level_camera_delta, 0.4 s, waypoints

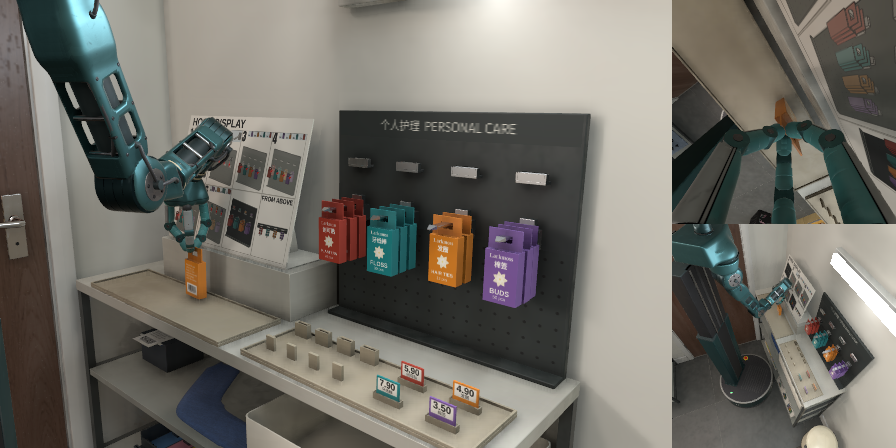R -314 301 1176, 1 100 6, 97 1 -24, 0, tips 0 -8 152, 9 5 153, -6 4 152. Base. Camera 427, 0 21 98, 100 0 0

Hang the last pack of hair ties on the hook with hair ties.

R490460500508490502501t500506497i488492493m511494493 B500500500
